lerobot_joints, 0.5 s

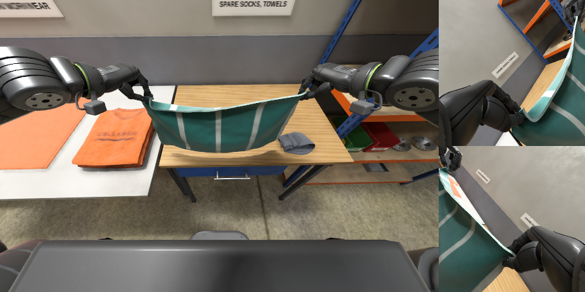R joints 82 85 -65 133 77 -45 27, 471 -226 1156, 36 21 -91, 79 46 42, 0, tips 14 32 105, 22 40 105, 6 39 105, -8 36 47, -18 35 42. L joints 126 80 -112 135 70 -41 39, 472 197 1156, 36 -21 -91, -79 45 -42, 0, tips 16 -26 105, 20 -40 105, 5 -37 104, -9 -36 47, -19 -35 43. Torso joints 743. Base. Head 0 55. Camera 128 0 1402, 57 0 -82, 0 -100 0
{"right_j1.pos": 82.0, "right_j2.pos": 84.9, "right_j3.pos": -65.4, "right_j4.pos": 132.9, "right_j5.pos": 76.8, "right_j6.pos": -44.6, "right_j7.pos": 26.8, "right_grip.pos": 0, "right_thumb_x.pos": 14.2, "right_thumb_y.pos": 32.3, "right_thumb_z.pos": 105.2, "right_index_x.pos": 22.4, "right_index_y.pos": 40.3, "right_index_z.pos": 105.0, "right_middle_x.pos": 5.9, "right_middle_y.pos": 39.5, "right_middle_z.pos": 105.5, "right_ring_x.pos": -8.5, "right_ring_y.pos": 36.2, "right_ring_z.pos": 46.5, "right_little_x.pos": -18.3, "right_little_y.pos": 35.1, "right_little_z.pos": 42.3, "left_j1.pos": 125.9, "left_j2.pos": 79.8, "left_j3.pos": -111.6, "left_j4.pos": 134.9, "left_j5.pos": 69.9, "left_j6.pos": -41.0, "left_j7.pos": 39.0, "left_grip.pos": 0, "left_thumb_x.pos": 16.4, "left_thumb_y.pos": -26.3, "left_thumb_z.pos": 104.6, "left_index_x.pos": 19.8, "left_index_y.pos": -40.3, "left_index_z.pos": 105.0, "left_middle_x.pos": 5.5, "left_middle_y.pos": -37.1, "left_middle_z.pos": 104.3, "left_ring_x.pos": -9.0, "left_ring_y.pos": -36.3, "left_ring_z.pos": 46.9, "left_little_x.pos": -18.6, "left_little_y.pos": -35.4, "left_little_z.pos": 43.1, "t1.pos": 743.4, "forward.pos": 0.0, "left.pos": 0.0, "turn_left.pos": 0.0, "pan.pos": 0.0, "tilt.pos": 55.0}

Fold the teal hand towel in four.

{"right_j1.pos": 82.1, "right_j2.pos": 85.0, "right_j3.pos": -65.3, "right_j4.pos": 133.1, "right_j5.pos": 76.9, "right_j6.pos": -44.6, "right_j7.pos": 26.8, "right_grip.pos": 0, "right_thumb_x.pos": 15.6, "right_thumb_y.pos": 58.5, "right_thumb_z.pos": 93.0, "right_index_x.pos": 15.8, "right_index_y.pos": 28.7, "right_index_z.pos": 100.1, "right_middle_x.pos": 3.8, "right_middle_y.pos": 28.1, "right_middle_z.pos": 98.4, "right_ring_x.pos": -8.9, "right_ring_y.pos": 35.7, "right_ring_z.pos": 47.0, "right_little_x.pos": -17.7, "right_little_y.pos": 34.3, "right_little_z.pos": 43.0, "left_j1.pos": 126.0, "left_j2.pos": 80.0, "left_j3.pos": -111.5, "left_j4.pos": 135.0, "left_j5.pos": 70.0, "left_j6.pos": -41.1, "left_j7.pos": 38.9, "left_grip.pos": 0, "left_thumb_x.pos": 15.2, "left_thumb_y.pos": -51.3, "left_thumb_z.pos": 94.6, "left_index_x.pos": 15.4, "left_index_y.pos": -28.1, "left_index_z.pos": 99.2, "left_middle_x.pos": 3.4, "left_middle_y.pos": -28.9, "left_middle_z.pos": 98.9, "left_ring_x.pos": -9.1, "left_ring_y.pos": -36.4, "left_ring_z.pos": 46.7, "left_little_x.pos": -18.2, "left_little_y.pos": -35.5, "left_little_z.pos": 43.1, "t1.pos": 743.5, "forward.pos": 0.0, "left.pos": 0.0, "turn_left.pos": 0.0, "pan.pos": -0.2, "tilt.pos": 55.0}
